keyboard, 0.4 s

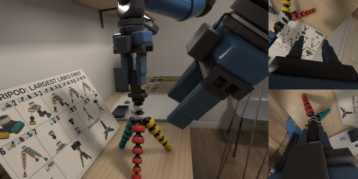R -4 92 439, 0 100 0, -82 0 57, 31. L 63 97 243, -51 77 38, -21 32 -93, 50. Base. Camera 1167, -2 26 96, 100 8 0

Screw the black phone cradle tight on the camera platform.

R> a2 f3 w2 e40 x31
